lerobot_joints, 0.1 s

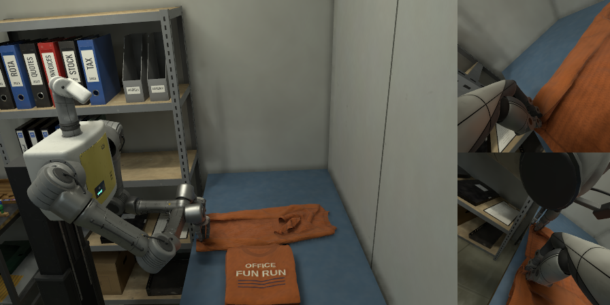R joints 46 1 -85 84 39 -46 9, 404 259 36, 0 0 -100, 5 100 0, 0, tips 17 43 135, 26 54 136, 9 54 136, -11 52 132. L joints -14 13 -10 112 -27 -93 84, 377 422 37, 0 0 -100, -23 -97 0, 0, tips 17 -43 135, 26 -54 136, 8 -55 135, -11 -51 132. Torso joints 862. Base. Camera 736 -1157 1077, -11 91 -40, 99 9 -7
{"right_j1.pos": 45.8, "right_j2.pos": 1.2, "right_j3.pos": -85.1, "right_j4.pos": 83.5, "right_j5.pos": 38.9, "right_j6.pos": -46.2, "right_j7.pos": 8.5, "right_grip.pos": 0, "right_thumb_x.pos": 17.1, "right_thumb_y.pos": 42.7, "right_thumb_z.pos": 135.2, "right_index_x.pos": 25.9, "right_index_y.pos": 53.7, "right_index_z.pos": 135.6, "right_middle_x.pos": 8.9, "right_middle_y.pos": 54.4, "right_middle_z.pos": 135.6, "right_ring_x.pos": -11.2, "right_ring_y.pos": 51.8, "right_ring_z.pos": 131.7, "left_j1.pos": -14.0, "left_j2.pos": 13.1, "left_j3.pos": -10.3, "left_j4.pos": 111.8, "left_j5.pos": -26.5, "left_j6.pos": -93.0, "left_j7.pos": 84.2, "left_grip.pos": 0, "left_thumb_x.pos": 17.2, "left_thumb_y.pos": -42.8, "left_thumb_z.pos": 134.8, "left_index_x.pos": 25.6, "left_index_y.pos": -54.0, "left_index_z.pos": 135.7, "left_middle_x.pos": 7.7, "left_middle_y.pos": -54.8, "left_middle_z.pos": 135.1, "left_ring_x.pos": -11.1, "left_ring_y.pos": -51.3, "left_ring_z.pos": 131.5, "t1.pos": 862.3, "forward.pos": 0.0, "left.pos": 0.0, "turn_left.pos": 0.0}

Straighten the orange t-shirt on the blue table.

{"right_j1.pos": 45.8, "right_j2.pos": 0.0, "right_j3.pos": -85.2, "right_j4.pos": 82.4, "right_j5.pos": 38.6, "right_j6.pos": -46.1, "right_j7.pos": 8.7, "right_grip.pos": 0, "right_thumb_x.pos": 23.1, "right_thumb_y.pos": 86.4, "right_thumb_z.pos": 111.3, "right_index_x.pos": 18.7, "right_index_y.pos": 31.3, "right_index_z.pos": 124.6, "right_middle_x.pos": 5.3, "right_middle_y.pos": 41.4, "right_middle_z.pos": 128.7, "right_ring_x.pos": -11.2, "right_ring_y.pos": 51.9, "right_ring_z.pos": 131.6, "left_j1.pos": -15.2, "left_j2.pos": 14.2, "left_j3.pos": -11.9, "left_j4.pos": 112.9, "left_j5.pos": -25.9, "left_j6.pos": -90.5, "left_j7.pos": 82.0, "left_grip.pos": 0, "left_thumb_x.pos": 22.8, "left_thumb_y.pos": -84.0, "left_thumb_z.pos": 112.1, "left_index_x.pos": 18.4, "left_index_y.pos": -29.7, "left_index_z.pos": 123.6, "left_middle_x.pos": 5.6, "left_middle_y.pos": -43.0, "left_middle_z.pos": 128.5, "left_ring_x.pos": -11.1, "left_ring_y.pos": -52.0, "left_ring_z.pos": 131.5, "t1.pos": 862.3, "forward.pos": -0.1, "left.pos": 0.0, "turn_left.pos": 0.0}
